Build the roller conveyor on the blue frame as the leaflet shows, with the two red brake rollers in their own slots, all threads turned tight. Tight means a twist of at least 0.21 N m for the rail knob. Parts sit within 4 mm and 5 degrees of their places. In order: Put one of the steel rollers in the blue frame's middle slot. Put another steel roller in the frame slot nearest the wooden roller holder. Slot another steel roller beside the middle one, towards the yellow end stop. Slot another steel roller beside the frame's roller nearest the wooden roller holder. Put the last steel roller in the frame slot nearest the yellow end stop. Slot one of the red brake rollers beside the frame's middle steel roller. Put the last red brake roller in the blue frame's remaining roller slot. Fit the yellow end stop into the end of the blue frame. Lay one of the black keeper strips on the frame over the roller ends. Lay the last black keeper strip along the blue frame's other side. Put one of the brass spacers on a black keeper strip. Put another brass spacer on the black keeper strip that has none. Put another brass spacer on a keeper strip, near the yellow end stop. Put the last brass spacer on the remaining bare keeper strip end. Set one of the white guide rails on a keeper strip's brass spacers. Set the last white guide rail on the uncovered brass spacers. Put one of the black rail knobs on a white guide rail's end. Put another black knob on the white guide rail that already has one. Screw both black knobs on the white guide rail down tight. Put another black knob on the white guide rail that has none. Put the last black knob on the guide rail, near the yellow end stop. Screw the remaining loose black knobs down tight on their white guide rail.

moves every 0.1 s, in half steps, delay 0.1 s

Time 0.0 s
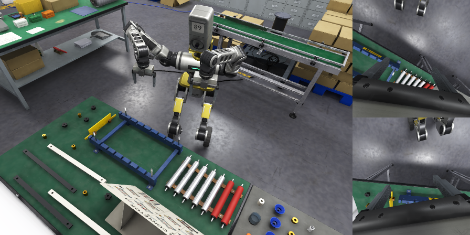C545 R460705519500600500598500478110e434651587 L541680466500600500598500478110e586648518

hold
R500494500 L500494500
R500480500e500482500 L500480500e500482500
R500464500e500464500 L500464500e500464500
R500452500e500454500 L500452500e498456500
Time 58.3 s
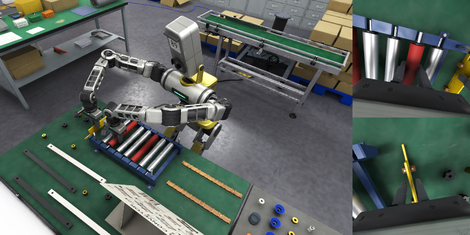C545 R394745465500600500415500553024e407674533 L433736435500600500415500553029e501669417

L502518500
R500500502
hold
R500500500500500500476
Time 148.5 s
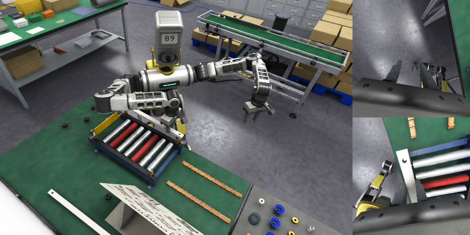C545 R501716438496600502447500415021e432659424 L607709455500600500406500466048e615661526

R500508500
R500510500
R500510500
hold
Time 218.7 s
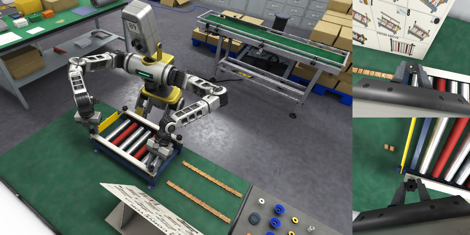C545 R405718431499600500600501496029e376665497 L483718381470583452415500553038e557666450

hold
hold
L500498500502494500500
L502500498509460496500e474492486
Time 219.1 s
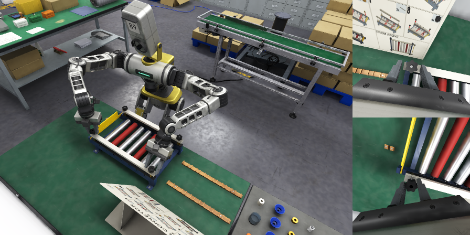C545 R405718431499600500600501496029e376665497 L483719381470583452415500552048e557666450

L502500498516424493500
L500500498522404495500
L502500500523398499500
L502500502524396503500
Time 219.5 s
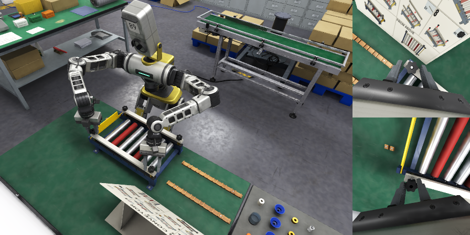C545 R405718431499600500600501496029e376665497 L484719381504590457401499490048e541661444

L502502502523396507500e413490478
L502502502520396511500
L502502502517398514500
L500500502514398518500
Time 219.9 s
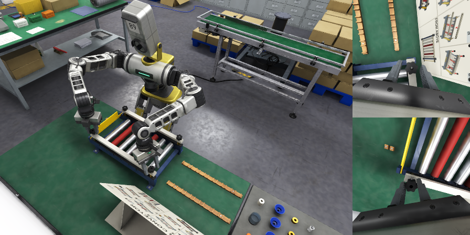C545 R405718431499600500600501496029e376665497 L484719381521596483436500423048e525661440

L500502502510398521500
L498502502505398522500
L498502500503398523500
L498502500499398522500
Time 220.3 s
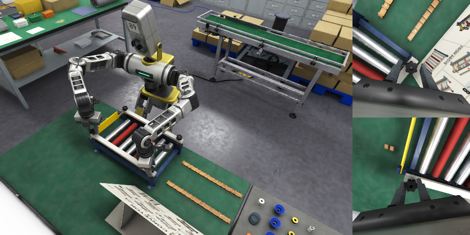C545 R405718431499600500600501496029e376665497 L483720382510599501506500400048e521665439

L500500500493402521500
L500500500495434513500
L500498500499474506500
hold
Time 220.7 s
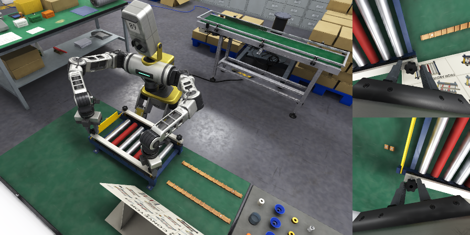C545 R405718431499600500600501496029e376665497 L483720381500600501552501415048e526665439

hold
R500508500500550500500 L500500500500550500460
R500514500500600500500 L500502500498600500460e502500500
R500512500500620500500 L500502500498620500470
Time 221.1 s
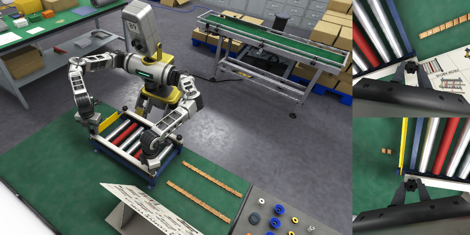C545 R405719431499600500596501472029e376665497 L483720381500600501530501405030e526665439

R500504500498620500500 L500502500500622500500
R500500500498620500500e503484503 L500502500500622500500
R498498500500622502500 L500502500500622500500
R498498500500622502500 L500502500500622500500
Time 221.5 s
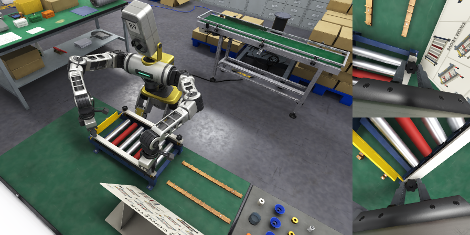C545 R405720431500600500528500404029e377662497 L483720381500600501435501424029e527666439

R498498500500622502500 L500502500500622500500
R498498500500622502500 L502502500500622500500
R498498502500622500500e508480502 L502502500500622502500
R498498502500622500500 L502502500500622500500
